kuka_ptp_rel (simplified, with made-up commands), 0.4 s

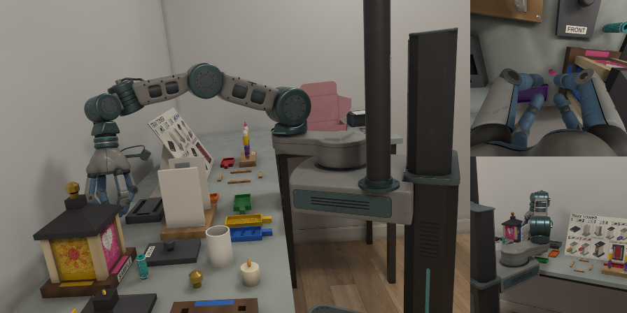R joints 9 -53 59 46 -34 67 1, 541 416 99, -10 20 -97, 26 95 17, 32, tips 0 -25 157, 25 0 157, 0 26 157, -25 0 157. Torso joints 573. Base. Camera -180 995 431, 49 -83 -25, -87 -48 -11

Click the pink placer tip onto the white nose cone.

PTP_REL {A1 1.76, A2 -2.15, A3 2.55, A4 -1.69, A5 1.03, A6 -0.76, A7 -1.24}
